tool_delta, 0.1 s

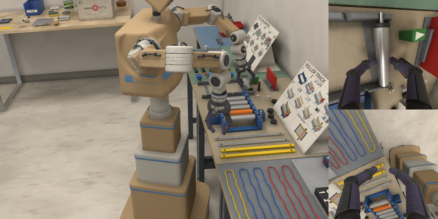R 178 810 1201, 0 100 0, -91 0 41, 27, tips 0 -22 146, 0 21 147. L 450 965 1921, 27 96 2, 96 -27 6, 27, tips 0 22 146, 0 -22 146. Base. Camera 995, -3 50 86, 100 5 0

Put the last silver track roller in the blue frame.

R500500500500500500501t500500500 L500503490500500500484t500480491i500530486 B500500500
